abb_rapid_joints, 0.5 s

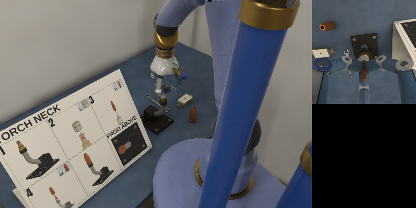R joints -36 11 -38 125 9 47 -80, 406 4 1017, -1 -1 -100, 30 95 -1, 6, tips 0 -11 132, 10 5 132, -9 6 132. Torso joints 581. Base. Camera -265 391 1619, 67 -36 -65, -46 -89 2
MoveAbsJ [-35.6,11.5,-37.8,124.9,9.0,46.8,-80.5], vmax, fine, tool0;
g_MoveTo 5.9;
Set_thumb [0.0,-11.1,131.9];
Set_index [9.7,5.3,132.0];
Set_middle [-9.3,5.5,132.4];
Set_torso [581.3];
Set_base [0.0,0.0,0.0];

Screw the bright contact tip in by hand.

MoveAbsJ [-46.1,13.0,-49.8,125.2,13.2,47.2,-21.7], vmax, fine, tool0;
g_MoveTo 0.0;
Set_thumb [0.0,-6.9,129.0];
Set_index [3.0,1.4,127.5];
Set_middle [-1.8,1.2,126.8];
